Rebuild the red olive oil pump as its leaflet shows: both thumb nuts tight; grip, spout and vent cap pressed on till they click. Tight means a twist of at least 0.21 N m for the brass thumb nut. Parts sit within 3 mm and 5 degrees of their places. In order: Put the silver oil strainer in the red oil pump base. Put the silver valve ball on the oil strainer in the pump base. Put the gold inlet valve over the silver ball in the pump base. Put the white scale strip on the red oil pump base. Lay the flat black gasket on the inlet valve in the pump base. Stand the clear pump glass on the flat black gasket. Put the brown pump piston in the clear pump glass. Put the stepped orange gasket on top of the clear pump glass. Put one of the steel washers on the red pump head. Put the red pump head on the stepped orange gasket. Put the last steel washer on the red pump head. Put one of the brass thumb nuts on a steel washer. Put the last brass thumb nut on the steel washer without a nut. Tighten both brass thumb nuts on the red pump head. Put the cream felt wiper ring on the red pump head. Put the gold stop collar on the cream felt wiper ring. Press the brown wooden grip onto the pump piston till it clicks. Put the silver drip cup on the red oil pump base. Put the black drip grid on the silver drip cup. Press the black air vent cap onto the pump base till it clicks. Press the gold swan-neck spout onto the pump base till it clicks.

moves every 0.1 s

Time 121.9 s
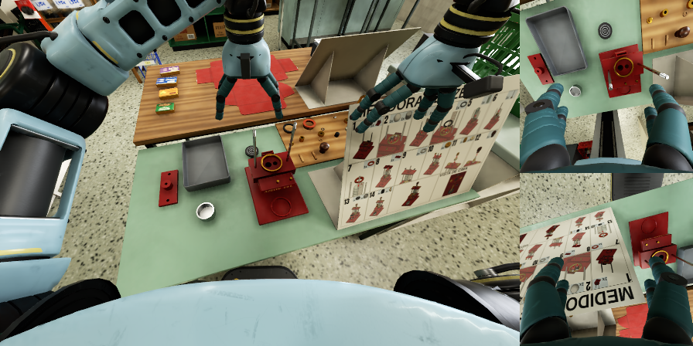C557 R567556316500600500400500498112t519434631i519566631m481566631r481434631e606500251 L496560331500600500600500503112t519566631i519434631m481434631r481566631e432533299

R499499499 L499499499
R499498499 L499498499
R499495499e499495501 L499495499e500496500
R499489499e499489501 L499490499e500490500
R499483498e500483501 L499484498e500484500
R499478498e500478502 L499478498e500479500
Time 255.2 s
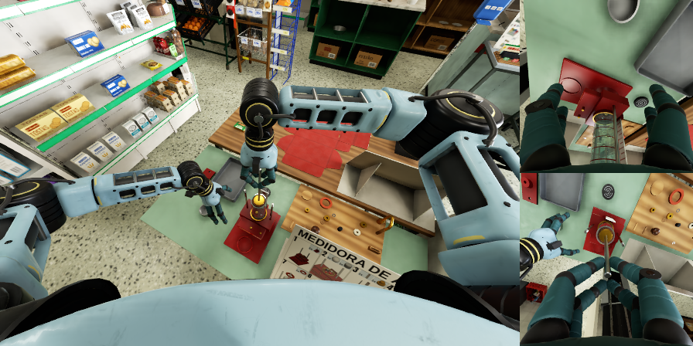C557 R501601309499600492599500487003t518491631i519511632m481506630r481495630e577548302 L465659315526597499503500600112t519566631i519434631m481434631r481566631e395574275

hold
R501501498
hold
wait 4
R499504498500501499500
R498509498501501498500
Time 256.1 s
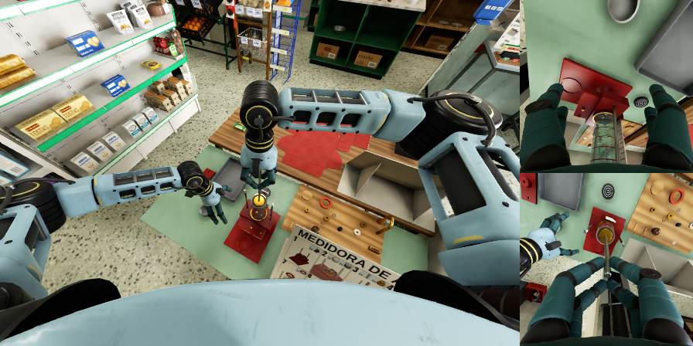C557 R501602309499600492599500486003t518491631i519511632m481506630r481495630e577549302 L465659315526597499503500600112t519566631i519434631m481434631r481566631e395574275

R497514497
R498517497
R499523497501500499500
R500530498
R501534499
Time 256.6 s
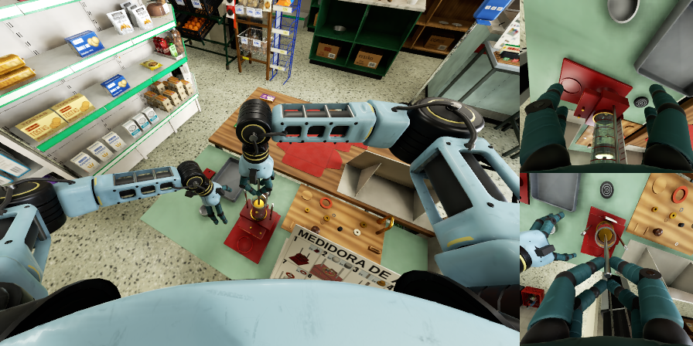C557 R500611309501600492599498486003t518492631i519511632m481506630r481495630e575553303 L465659315526597499503500600112t519566631i519434631m481434631r481566631e395574275

R501536499
R501534499
R501531498
R501524498
R501516499
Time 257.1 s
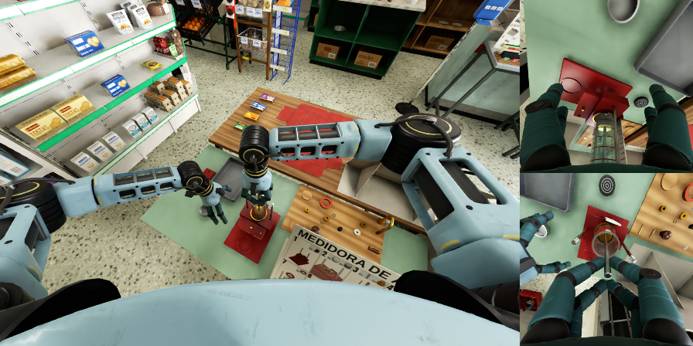C557 R500626309502600492599497486003t518492631i519511632m481506630r481495630e574560302 L465659315526597499503500600112t519566631i519434631m481434631r481566631e395574275

R501508499
hold
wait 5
R501500499t500504498i500494497m500496498r500504498
Rt500501500i500500499m500501500r500501500
Rt500498500i500502500m500502500r500498500
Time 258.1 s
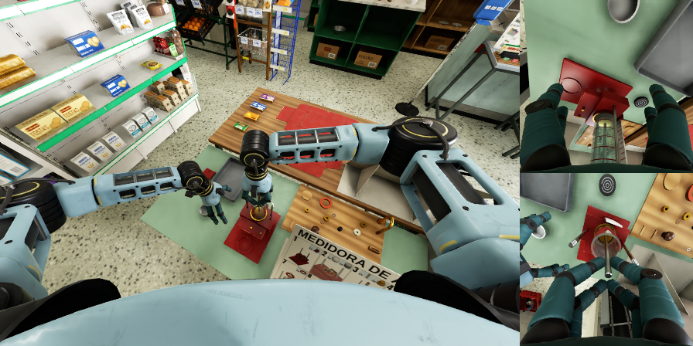C557 R500629309501600493599498486005t518491631i519512631m481508631r481494631e574561302 L465659315526597499504500600112t519566631i519434631m481434631r481566631e395574275

Rt500495500i500504500m500504500r500496500
Rt500489500i500509500m500510500r500489500
Rt500488499i500511499m500512500r500487500
Rt500492500i500506500
Rt500497500
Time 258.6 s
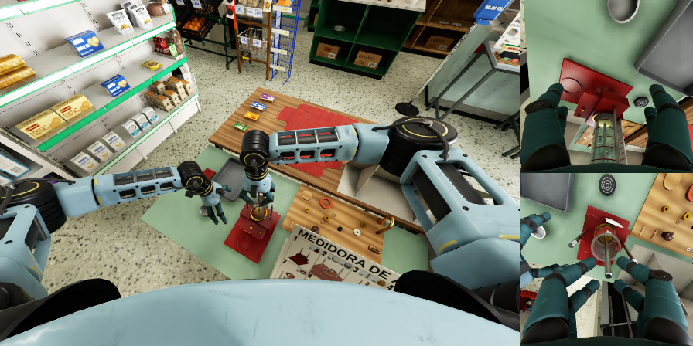C557 R500629309501600493599498486027t518479631i519522631m481519631r481481631e574561302 L465659315526597499503500600112t519566631i519434631m481434631r481566631e395574275

hold
Ri500499500
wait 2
R500491498t500488500i500512500m500512501r500487501
R500483498t500482500i500518500m500518501r500481501
R501478499m500517500r500483500
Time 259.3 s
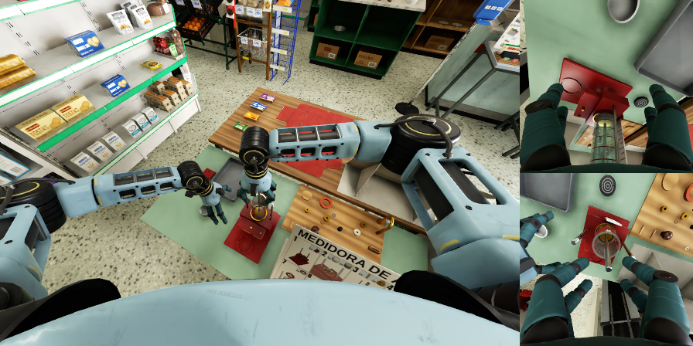C557 R499625308501600493599498486051t518466631i519533632m481532632r481468632e574559302 L465659315526597499503500600112t519566631i519434631m481434631r481566631e395574275

R502477499
R503476501
R508477502
R521481507500501500500
R535488511500503500500
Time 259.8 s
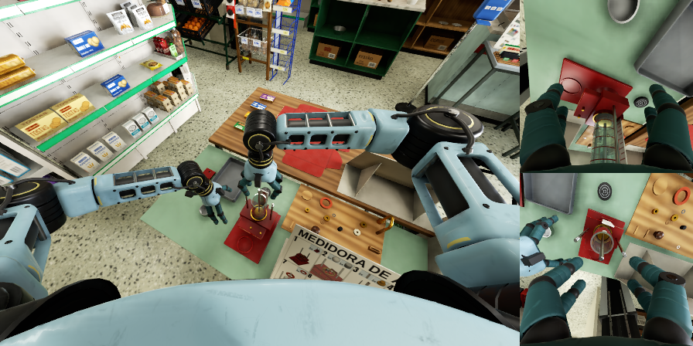C557 R504615310501600493599498485062t518461631i519539631m481539631r481461631e578555302 L465659315526597499503500600112t519566631i519434631m481434631r481566631e395574275

R548501512501504500500
R554514512501505500500
R554526510501505500500
R552533509501506500500
R549537509501506500500
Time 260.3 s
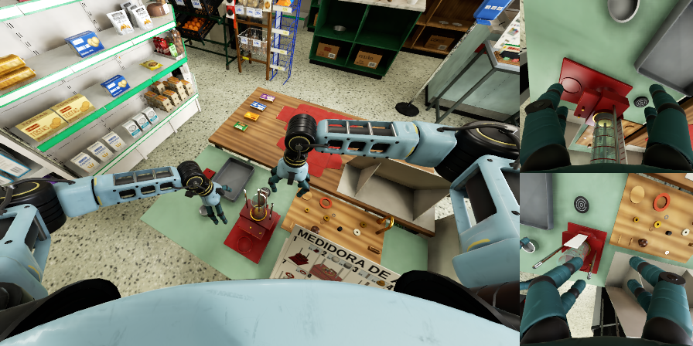C557 R526624316499600495597499477062t518461631i519539631m481539631r481461631e596557294 L465659315526597499503500600112t519566631i519434631m481434631r481566631e395574275

R547539509501506499500
R546540510501505499500
R545541510502505499500
R544542510502505500500e516507484
R543543510502506500500e513509485
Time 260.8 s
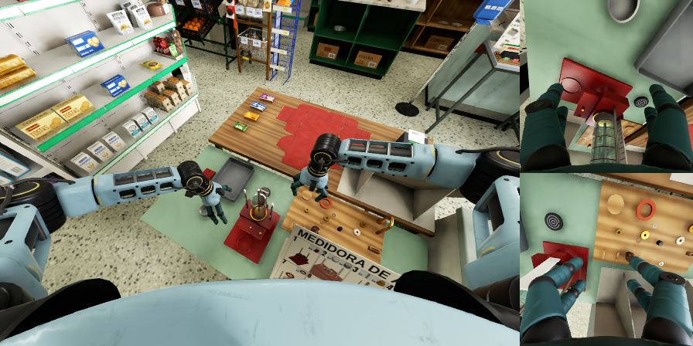C557 R545641321500600496595499470062t518461631i519539631m481539631r481461631e607562285 L465659315526597499503500600112t519566631i519434631m481434631r481566631e395574275

R542544511502506500500e509510488
R541545511502506499500
R540545512502505499500
R540545512502505500500
R539546512502505500500
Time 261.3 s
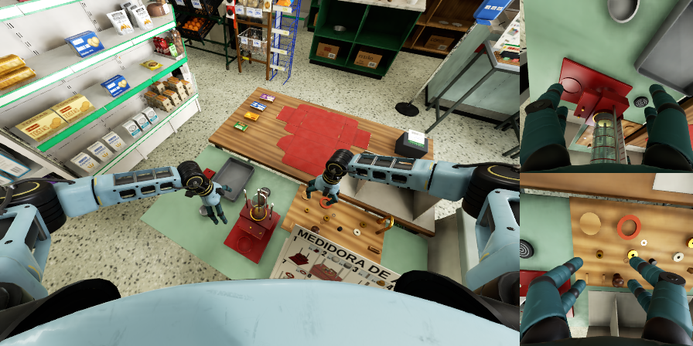C557 R565664327499600497592500461062t518461631i519539631m481539631r481461631e609567280 L465659315526597499503500600112t519566631i519434631m481434631r481566631e395574275

R537546512502506500500
R535545511503506499500
R532543510503505499500
R525536508502504499500
R518527506
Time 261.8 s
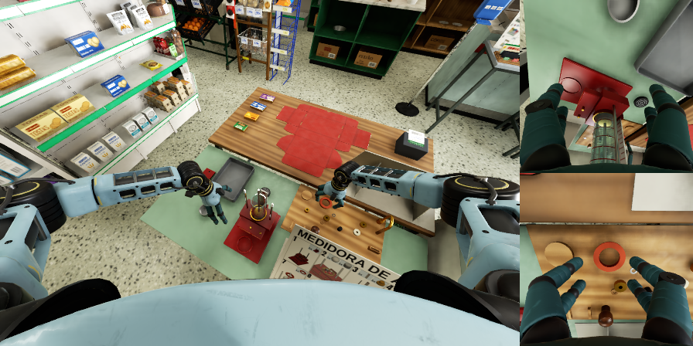C557 R580683332500600499589500454062t518461631i519539631m481539631r481461631e605576280 L465659315525597499503500600112t519566631i519434631m481434631r481566631e394574275

R510515503
R503506501502501500500
hold
R499499499
hold
hold
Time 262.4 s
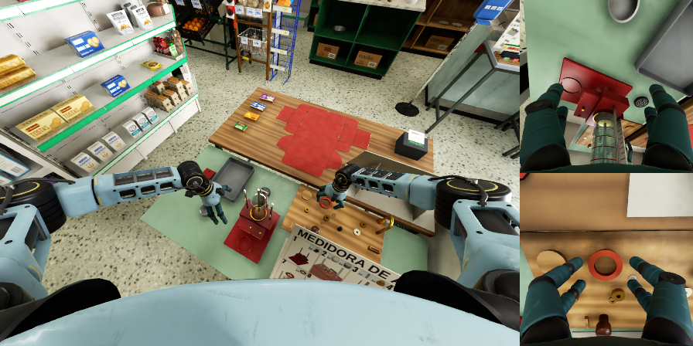C557 R581686333500600500588500453062t518461631i519539631m481539631r481461631e603578280 L465659315525597499503500600112t519566631i519434631m481434631r481566631e395574275

hold
hold
hold
R498499500
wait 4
R499505499
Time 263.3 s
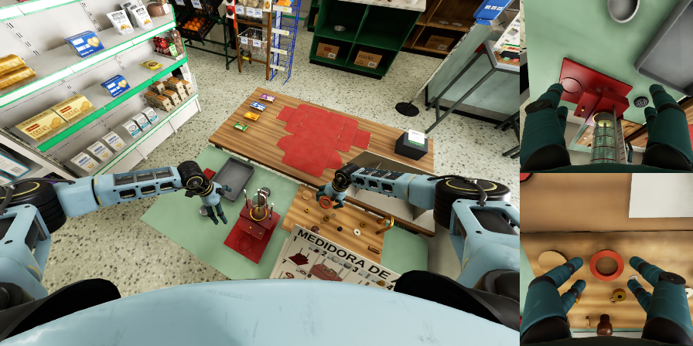C557 R581686333500600500588500453062t518461631i519539631m481539631r481461631e603578281 L465659315525597499503500600112t519566631i519434631m481434631r481566631e395574275

R499511499
R499516499
R499515499
R499510498
hold
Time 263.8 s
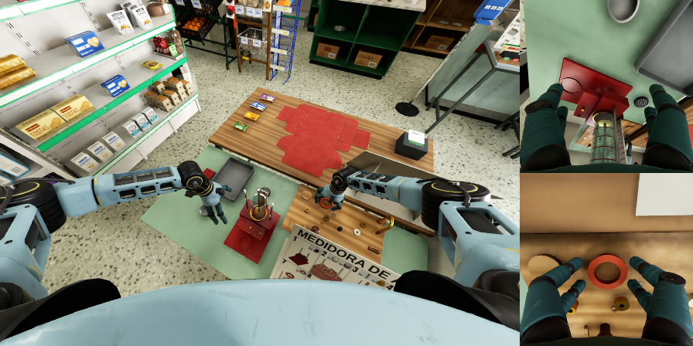C557 R581691333500600500588500453062t518461631i519539631m481539631r481461631e599582281 L465659315525597499503500600112t519566631i519434631m481434631r481566631e395574275

hold
hold
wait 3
Rt500512500i500488500m500488500r500512500
hold
Rt500512500i500488500m500488500r500512500
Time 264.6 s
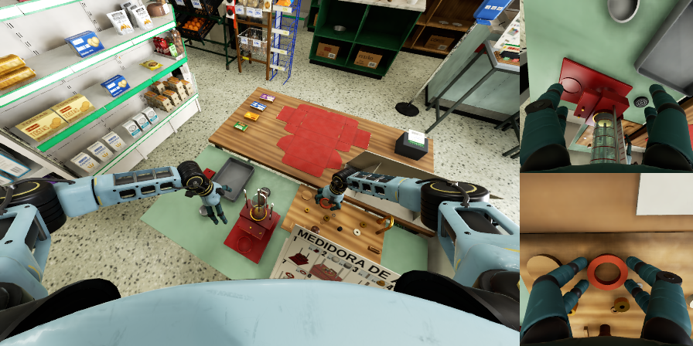C557 R581692333500600500588500453047t518469631i519532632m481532631r481468631e599582281 L465659315525597499503500600112t519566631i519434631m481434631r481566631e395574275

Rt500502500i500497500m500498500r500502500
Rt500504499i500493498m500494499r500506499
Rt500508498i500488497m500488498r500511498
Rt500509498i500486497m500486497r500513497
Ri500488497m500488497
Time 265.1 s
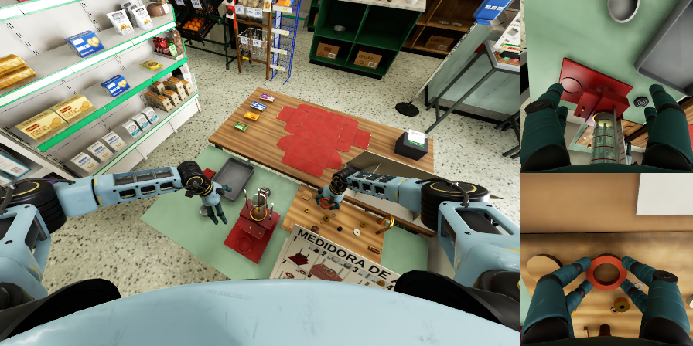C557 R581692333500600500588500453038t519473631i519527631m481528631r481472631e599582281 L465659315525597499503500600112t519566631i519434631m481434631r481566631e395574275

Rt500508498i500488497
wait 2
R499492499
R498483499500502500500
R493471499500507500500
R488462498500512500500
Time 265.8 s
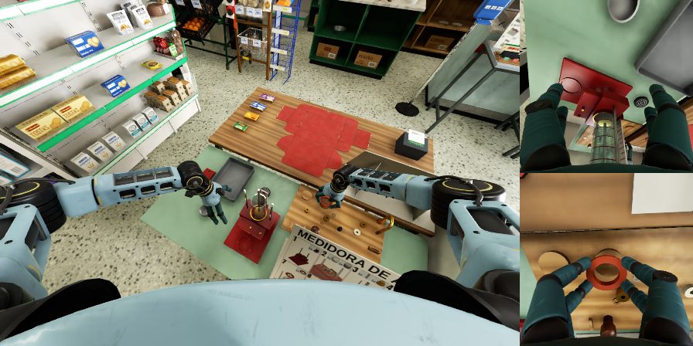C557 R579685333500600501586500449038t519473631i519527631m481528631r481473631e602579281 L465659315526597499504500600112t519566631i519434631m481434631r481566631e395574275

R480453497500517500500
R474449495499520500500e514475500
R469447493499522500500e511476501
R466449491499523500500
R463451489499523501500
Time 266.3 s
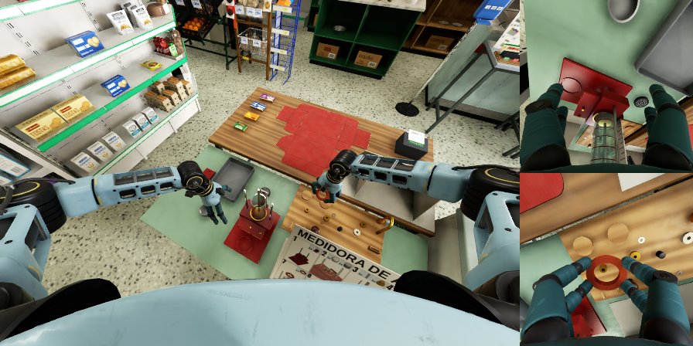C557 R567663330500600501566501425038t519473631i519527631m481528631r481473631e609568280 L465659315526597499504500600112t519566631i519434631m481434631r481566631e395574275

R462452488499523501500
R460453488499523500500
R458455487499523500500
R456457487499522500500
R456458486499522500500
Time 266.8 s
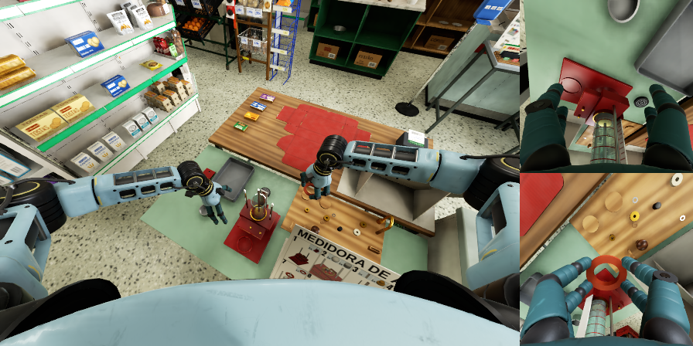C557 R549643325500600501536501407038t519473631i519527631m481528631r481473631e609564282 L465659315525597499504500600112t519566631i519434631m481434631r481566631e395574275

R455459486499522500500
R454459486499523501500e480491520
R453460486499523501500
R452462486499522500500
R451464486499522500500
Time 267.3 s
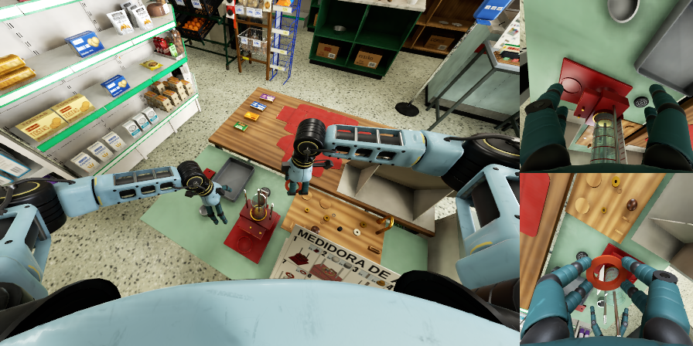C557 R528625319500600501501501400038t519473631i519527631m481528631r481473631e600560291 L465659315525597499504500600112t519566631i519434631m481434631r481566631e395574275

R450466487500522500500
R448470487500522500500
R447476487500522501500
R450491488499521501500
R457507489499518501500
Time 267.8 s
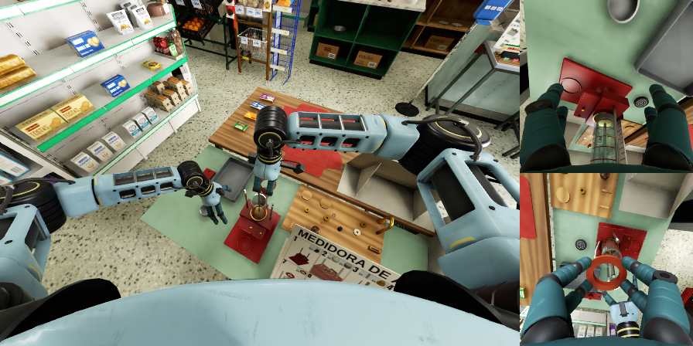C557 R505615314500600500468500405038t519473631i519527631m481528631r481473631e582558300 L465659315526597499504500600112t519566631i519434631m481434631r481566631e395574275

R473523492500512500500
R488533496
R499539498
R502540499
R503536499
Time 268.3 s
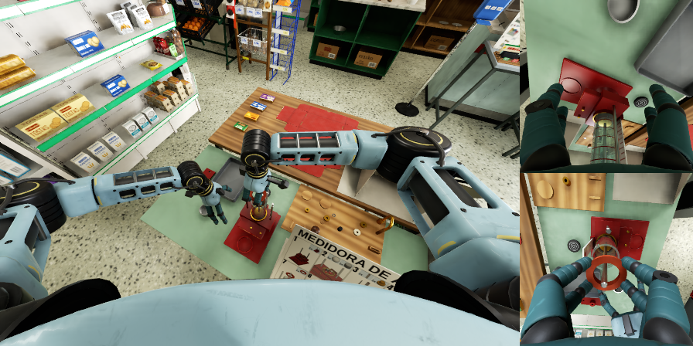C557 R500630313501600500461500408038t519473631i519527631m481528631r481473631e575565301 L465659315526597499504500600112t519566631i519434631m481434631r481566631e395574275

R502530499e498509498
R501519499e500504499
Re501503499
hold
hold
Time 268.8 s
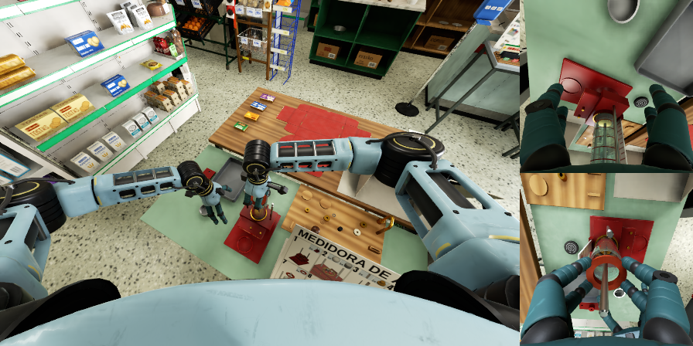C557 R500637313500600500461500408038t519473631i519527631m481528631r481473631e574568300 L465659315526597499503500600112t519566631i519434631m481434631r481566631e395574275

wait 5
R502500499
hold
hold
hold
R502503499
